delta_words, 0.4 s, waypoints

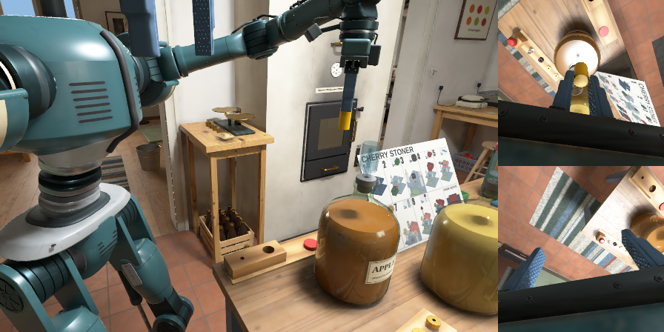R -66 -8 298, 0 100 0, 24 0 97, 110. L 201 99 593, -2 100 0, 30 0 95, 22. Base. Camera 543, 0 37 93, 100 -1 0

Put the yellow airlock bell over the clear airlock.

R right 0 tipaway 0 L right 56 down 6 near 19 tipright 1 close 9
